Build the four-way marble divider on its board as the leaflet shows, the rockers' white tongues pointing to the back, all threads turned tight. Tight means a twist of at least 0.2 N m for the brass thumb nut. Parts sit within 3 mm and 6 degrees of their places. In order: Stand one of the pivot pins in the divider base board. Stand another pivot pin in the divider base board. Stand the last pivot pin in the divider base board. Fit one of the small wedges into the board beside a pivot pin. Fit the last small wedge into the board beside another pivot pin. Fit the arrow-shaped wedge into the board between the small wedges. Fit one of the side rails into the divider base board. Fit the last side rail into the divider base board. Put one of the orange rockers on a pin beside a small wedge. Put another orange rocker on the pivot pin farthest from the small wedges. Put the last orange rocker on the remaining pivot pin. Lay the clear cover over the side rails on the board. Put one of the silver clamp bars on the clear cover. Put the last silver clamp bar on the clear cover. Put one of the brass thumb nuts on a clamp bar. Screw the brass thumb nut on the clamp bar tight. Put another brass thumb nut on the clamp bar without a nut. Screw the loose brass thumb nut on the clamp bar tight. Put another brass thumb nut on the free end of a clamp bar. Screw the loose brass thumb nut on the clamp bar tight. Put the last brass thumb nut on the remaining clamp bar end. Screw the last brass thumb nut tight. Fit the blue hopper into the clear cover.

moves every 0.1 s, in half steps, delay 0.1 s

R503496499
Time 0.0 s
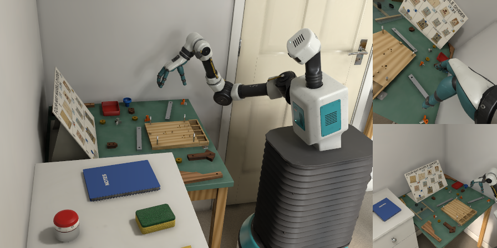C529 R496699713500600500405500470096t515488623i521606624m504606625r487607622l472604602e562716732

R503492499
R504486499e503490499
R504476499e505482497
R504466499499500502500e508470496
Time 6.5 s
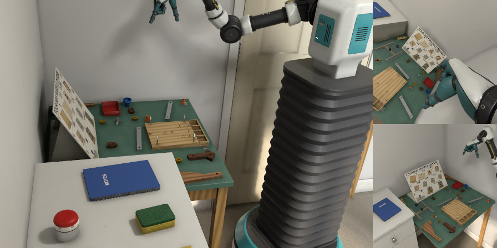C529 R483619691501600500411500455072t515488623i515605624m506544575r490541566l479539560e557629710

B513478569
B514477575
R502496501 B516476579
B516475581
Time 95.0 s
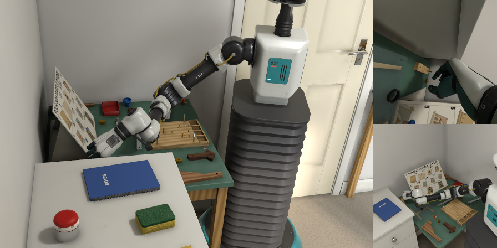C529 R428716573434571525465500406008t515530624i515562625m506544575r490540566l479539560e492689659

Re468504508
R502496501e472498508
Re477496507
Re481494506
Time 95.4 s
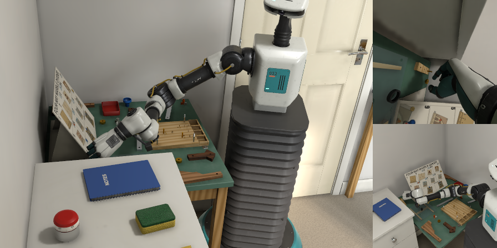C529 R428716573434571525465500406008t515530624i515562625m506544575r490540566l479539560e486690661

R501498503e484494505
R501500503e488494505
Re491496503
hold
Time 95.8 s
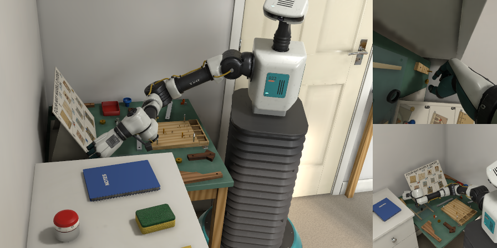C529 R427716573434571525464500407008t515530624i515562625m506544575r490540566l479539560e483689662

hold
hold
R480500491495490488500
R457500482492478474500
R440498476492474466500
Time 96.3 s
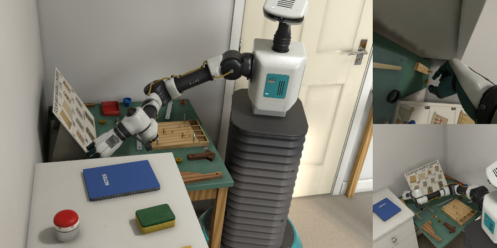C529 R427716573435572523466500406008t515530624i515562625m506544575r490540566l479539560e481687663

R440498476492474466500
R442498473490474465500
R444496473491480476500
R446500472495486484500
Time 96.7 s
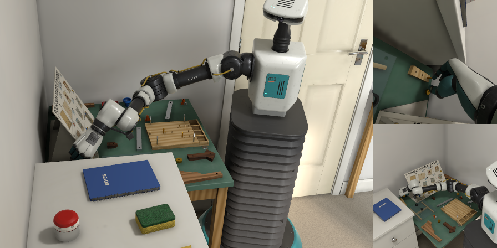C529 R415717567451587509484501401008t515530624i515562625m506544575r490540566l479539560e479681658

R454502474499492491500
R459502476
R472500482
hold
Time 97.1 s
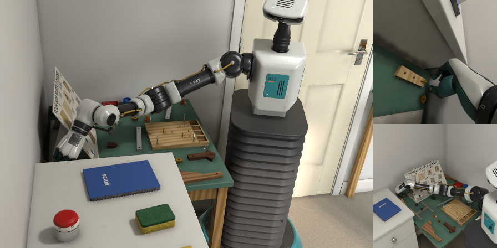C529 R405718561459591504490500400008t515530624i515562625m506544575r490540566l479539560e483684638

hold
hold
hold
hold
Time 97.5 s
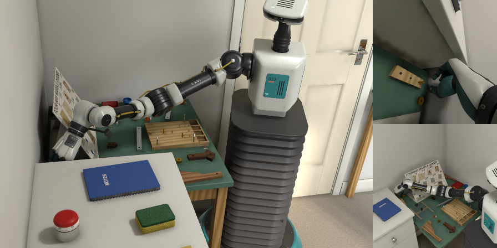C529 R403718560458591504490500400008t515530624i515562625m506544575r490540566l479539560e484683633

hold
hold
R505498504
hold
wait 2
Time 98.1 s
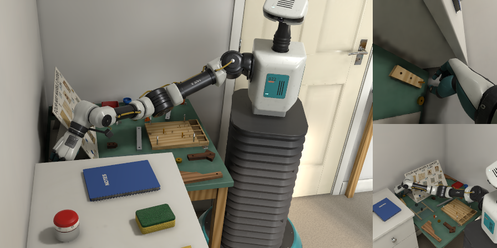C529 R403719560458591504490500400008t515530624i515562625m506544575r490540566l479539560e484684634

R503518505500498500500
R503540505500496500500
R504548506
R503536503
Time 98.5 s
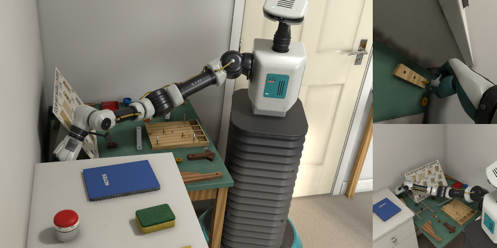C529 R403724560458591503492500400008t515530624i515562625m506544575r490540566l479539560e485685633

R503518503
hold
hold
hold
hold
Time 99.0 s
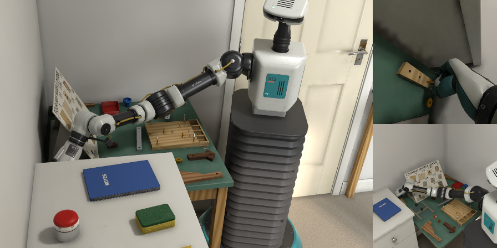C529 R403728561458591503492500400008t515530624i515562625m506544575r490540566l479539560e486686633

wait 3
Rt500505500i501496500
R506494502
Rt500505500i501495500
Rt500505500i500496500
Rt500504500i500496500
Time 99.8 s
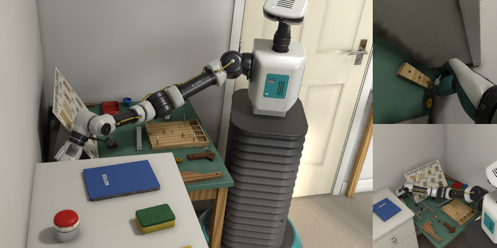C529 R403728560458591503492500400000t515535624i516558625m506544574r490540566l479539560e486686633

Rt500504500i500495500
R503494503t500501500i500498500
Rt501504498i501496498m500500498r500500498l500500499
Rm500500497r500500497l500500497
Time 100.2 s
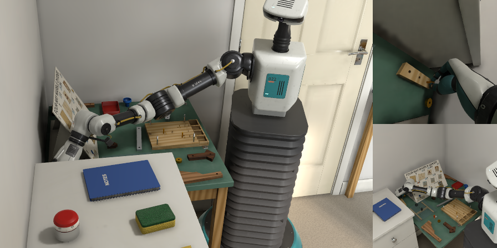C529 R403728560458591503492500400000t515537625i516556626m506544574r490540566l479539560e486686633

Rt500507498i501495498m500500497
Rm500500497r500500497l500500497
Rt500506499m500500497l500501498
Rr500501498
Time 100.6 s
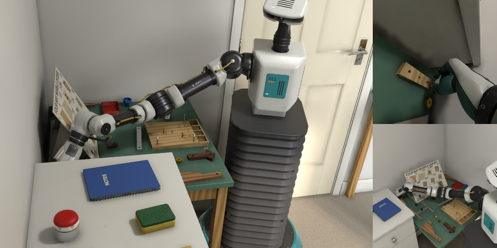C529 R403728560458591503492500400000t515539624i516556625m506544571r490540562l479539556e486686633

hold
hold
hold
R503488503
R503480503
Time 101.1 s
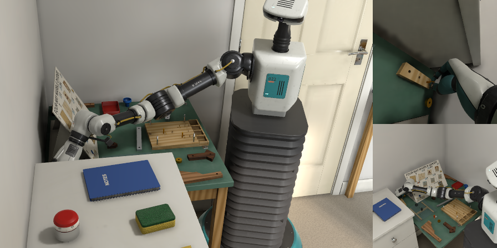C529 R403728560458591503492500400000t515539624i516556625m506544569r490541561l478540555e486686633

R503470503
R509466505500502500500
R524462516500510500500
R544464527500518500500
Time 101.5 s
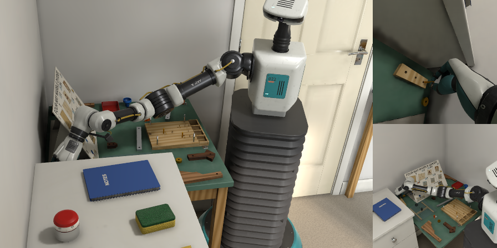C529 R403723561458591504491500400000t515539624i516556625m506544569r490541561l478540555e485685634

R556474535500522500500
R557486533500522500500
R541494522500516500500
R522498509
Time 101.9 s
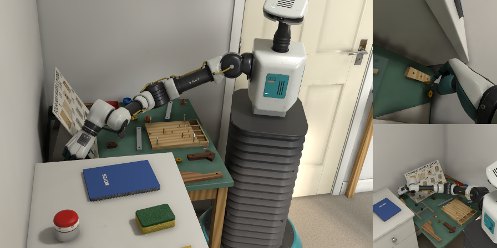C529 R413719567458590510477500403000t515539624i516556625m506544569r490541561l478540555e481685651

hold
hold
hold
R503492503
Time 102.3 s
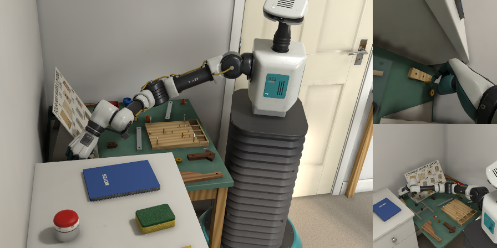C529 R414719567459590511475500403000t515539624i516556625m506544569r490541561l478540555e480684654

R503482503498500499500e501492498
R503468503e506482496
R501452503e509472490
R503442503e510468489
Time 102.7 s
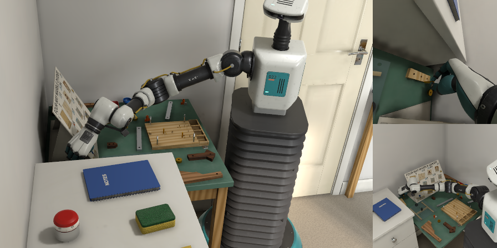C529 R414715567459591510475499403000t515539624i516556625m506544569r490541561l478540555e480682655

R503442503e508466490
R501450503e509468490
R503458503e510470489
R504456501e510466489
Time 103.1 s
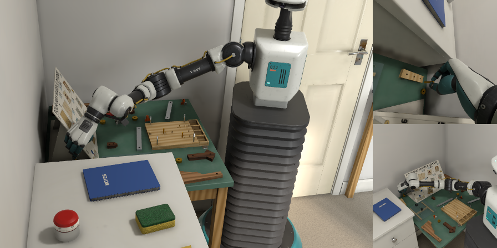C529 R414706567459591510475499403000t515539624i516556625m506544569r490541561l478540555e481675653

R503452503e509464490
R503454503e509464490
R501454503e509462490
R502454501e510462489
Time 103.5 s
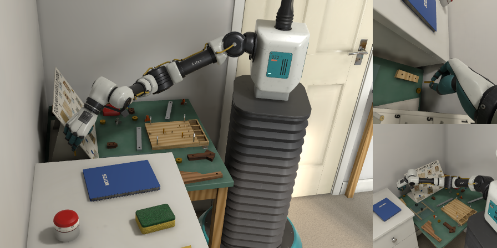C529 R414697567459591510475499403000t515539624i516556625m506544569r490541561l478540555e483668651

R504452501e508460490
R504452501t502505499m500500499e507460492
R503456503e507460492
R504464501e509462490
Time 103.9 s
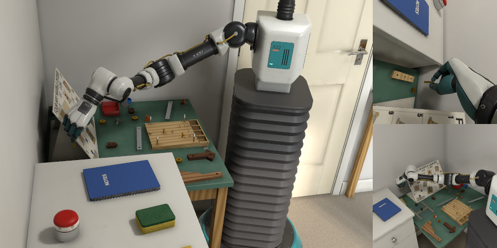C529 R414688567459591510475499403000t516539625i516556625m506544569r490541561l478540555e484660650

R504474501e509470492
hold
hold
hold
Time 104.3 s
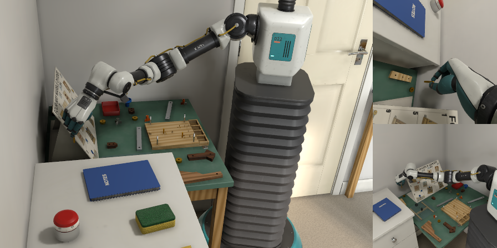C529 R415684567459591510475500403000t516539625i516556625m506544568r490541561l478540555e486653649

R501494503
hold
hold
R504494501 B498505500
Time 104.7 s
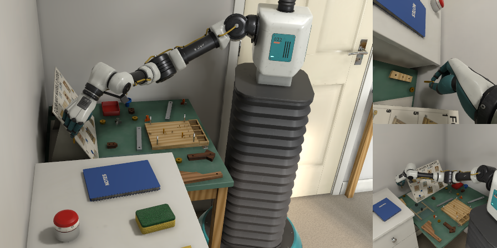C529 R414684567459591510475500403000t516539625i516556625m506544568r490541561l478540555e486654649

B494516500
B490530500
B486539500
B486540500
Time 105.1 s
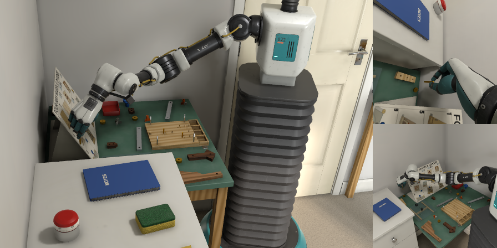C529 R422685569460591510475500403000t516539625i516556625m506544568r490541561l478540555e492654651

B488532500
B494518500
Rt500505498 B498506496
B501501488
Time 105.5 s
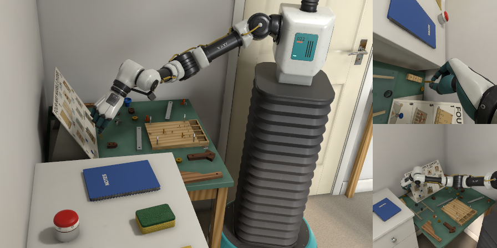C529 R436683573458590510475499403000t516539625i516556625m506544568r490541561l478540555e506654654

B502502476
B503505464
B503508453
B503511444
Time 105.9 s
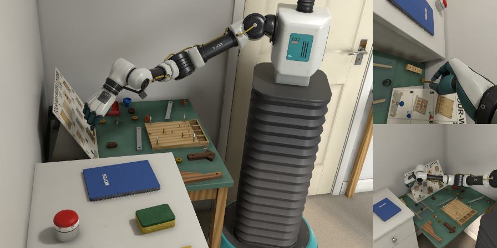C529 R428685585460591513468500405000t516539624i516556625m506544568r490541561l478540555e506654660

B504512435
B505512428
B506513423
B507514419
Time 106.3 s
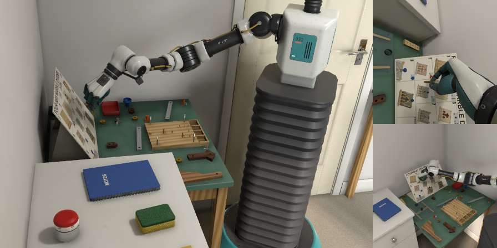C529 R421684622463591521450499413000t516539624i516556625m506544568r490541561l478540555e511654679

B507514417
B506514417
B505513419
B505513424
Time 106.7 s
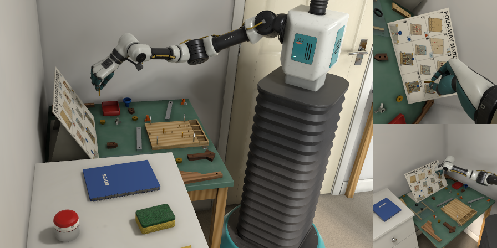C529 R421684667469591529431500427000t516539624i516556625m506544568r490541561l478540555e521654701

B505512429
B505511435
R503496497502500501500 B504509444
B503508454
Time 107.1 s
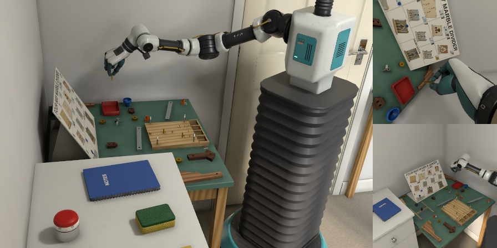C529 R429684704475591534418499442000t516539624i516556625m506544568r490541561l478540555e535654719

B503506464
B502504475
B501502488
hold
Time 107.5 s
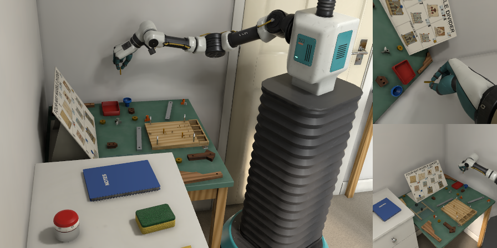C529 R435684721479591537413500450000t516539624i516556625m506544568r490541561l478540555e543654726

hold
hold
hold
hold
hold
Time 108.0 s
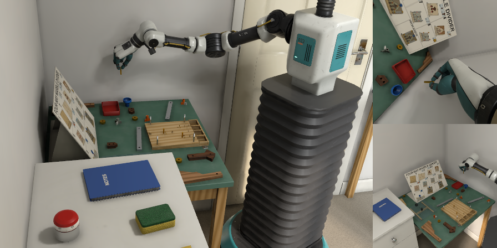C529 R435684721479591537413500451000t516539624i516556625m506544568r490541561l478540555e544654726

R531506481496508499500
R563518462491516495500
R594530444485524493500
R607534436484528493500
R615538430482530492500
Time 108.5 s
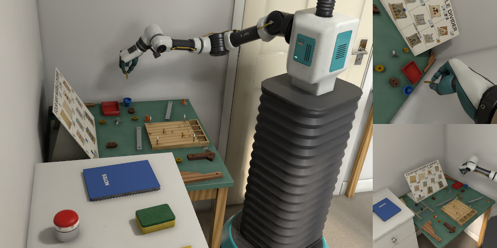C529 R445688714484593534409499459000t516539624i516556625m506544568r490541561l478540555e550655734

R613538430481530494500
R613540430479532493500
R613540430479532493500
R616540428478530495500
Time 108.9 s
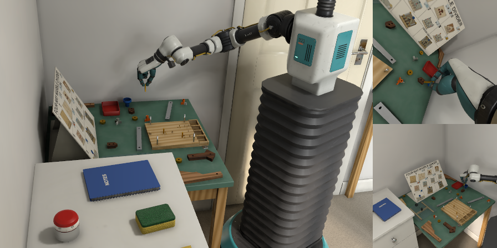C529 R468697700494597524402499478000t516539624i516556625m506544568r490541561l478540555e559654744

R613540430480530498500
R613540430480530498500
R609544430482530498500
R590556443485524499500
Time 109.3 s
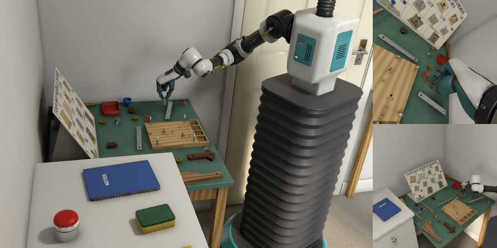C529 R491705686499599510400499499000t516539624i516556625m506544568r490541561l478540555e572670739

R567572457490518499500
R535572478494510498500
R514562490
R501534498
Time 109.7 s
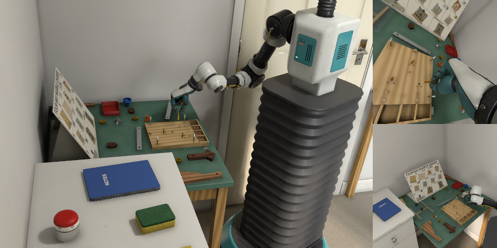C529 R505718677500600502401500512000t516539624i516556625m506544568r490541561l478540555e591688722

hold
hold
hold
hold
R501498498
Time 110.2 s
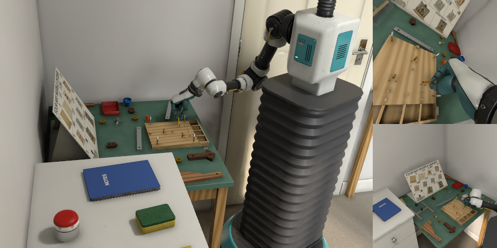C529 R505723677500600502401500513000t516539624i516556625m506544568r490541561l478540555e593690720

R497500497
hold
hold
hold
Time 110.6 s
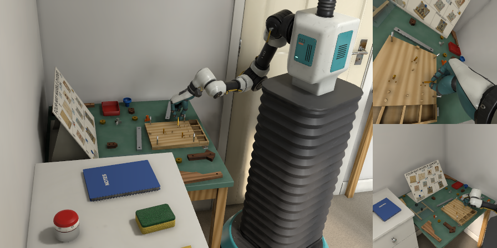C529 R504723677500600502401500513000t516539624i516556625m506544568r490541561l478540555e593690720

R503504499
R502508501
R502510501
R503506499
R503504497
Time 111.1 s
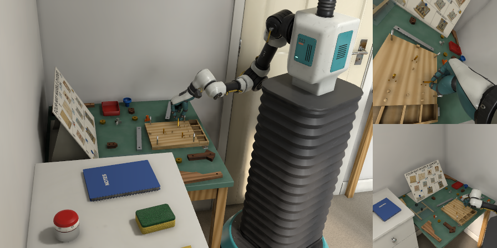C529 R504725677500600502401500513000t516539624i516556625m506544568r490541561l478540555e593690720

R501502496
hold
R499498496
R501496492
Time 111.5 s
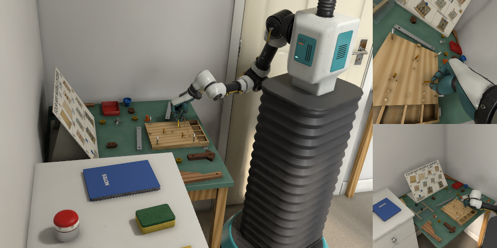C529 R505726677500600502401500513000t516539624i516556625m506544568r490541561l478540555e594690719

R499496489
R500494487
R499496485
R500496487
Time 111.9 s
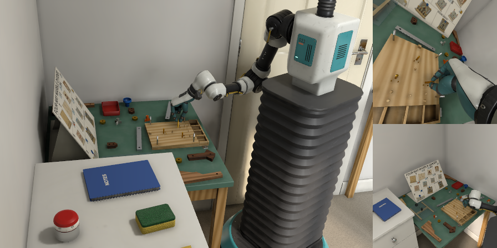C529 R504725676500600502401500513000t516539624i516556625m506544568r490541561l478540555e594691717

R499498489
R500500494
R501502496
hold
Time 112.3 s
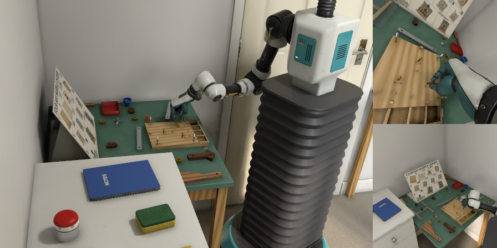C529 R504725674501600502401500513000t515539624i516556625m506544568r490541561l478540555e594692714

hold
hold
R501500498
R501504498
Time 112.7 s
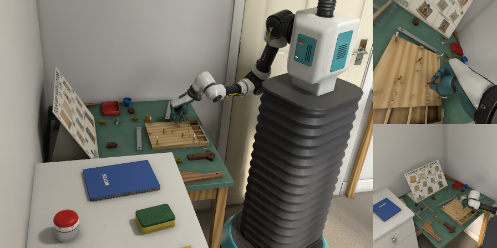C529 R504726674500600502401500513000t516539624i516556625m506544568r490541561l478540555e594692714

R501506498
R501504498
R501502498
hold
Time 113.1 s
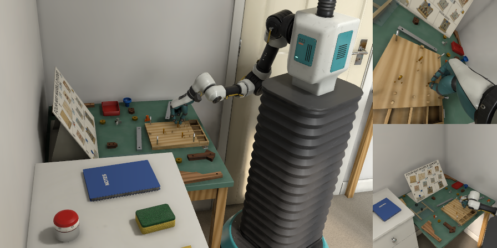C529 R504727674500600502401500513000t516539624i516556625m506544568r490541561l478540555e595692714

hold
hold
Rt500503499i500497499
R501496498t500499500i500499500
R501494498t500498500i500502500
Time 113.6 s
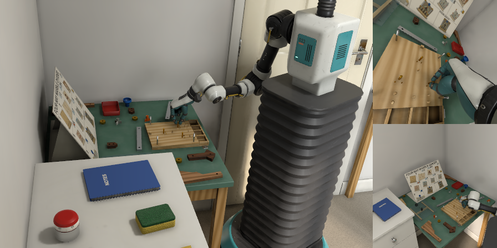C529 R504727674500600502401500513000t515538624i516556625m506544568r490541561l478540555e595692713

R501492498t500496500i500504500
R501488498t500494500i499507500m500500502r500500501l500500501
R503480499t500495500i499505500m500499503r500500502l500500502
R503464499m500499503r500499503
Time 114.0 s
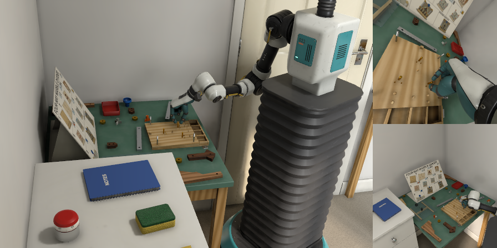C529 R504726674500600502401500513004t515533625i516561625m506544569r490541562l478540556e595692714

R501448498m500500502r500499503l500500502
R501442498m500500502
R501446498m500500502r500500502
R501464498m500500502l501499502
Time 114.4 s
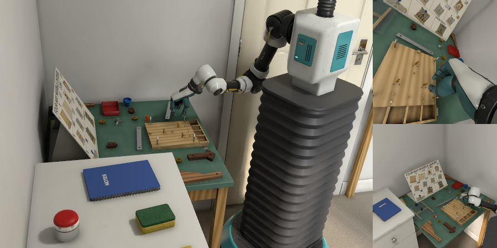C529 R504717674500600502401500513006t515531624i515562625m507543572r491540565l478540558e592691716

hold
R501496498l500499501
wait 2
Rt500499500i500502500m500500501
Rt499490502i500513503m499501512
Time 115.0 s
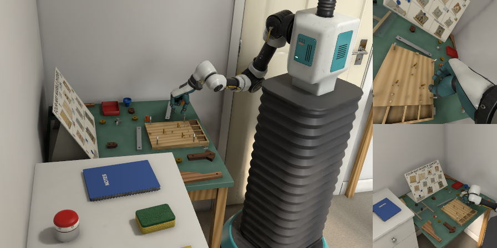C529 R504714674500600502401500513006t515531624i515562625m507543574r491540566l478539560e589690716

Rt499475502i502527502m498512532l501500500
Rt500464499i505534499m497541546
Rt501467497i505529497m500559537
Ri506518497m502545517
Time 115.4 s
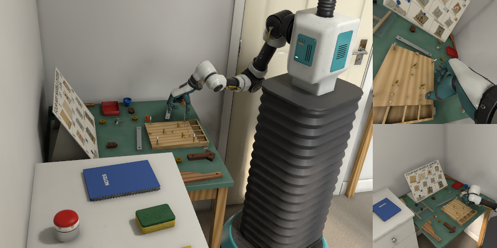C529 R504714674500600502401500513063t515502626i519594627m504567618r491540566l479539560e589690716

Rm502526502
Rm501510499
hold
hold
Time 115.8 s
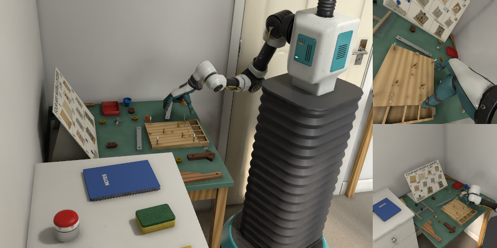C529 R504714674500600502401500513096t515488623i523606624m506606625r491540566l479539560e589690716

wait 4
R474498517504496501500t500508501i500494501m500495500
R444500536506490500500t500516501i500484501m500487500
R414500556509486499500t500515501m500487500
R402502567511482499500t499512500i500488500m500488500
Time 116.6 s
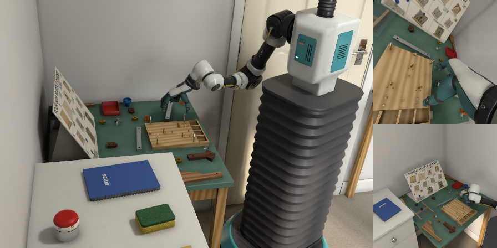C529 R499714677500600504400500510088t516496624i523598625m506601625r491540566l479539560e585687722

R395502569510482501500t499513500i500488500m500488500
R395500569510482501500t500513500i500488500m500488500
R395500569512482502500t500506500i500495500m500488500
R397500570512480502500t500503500i500495500m500495500
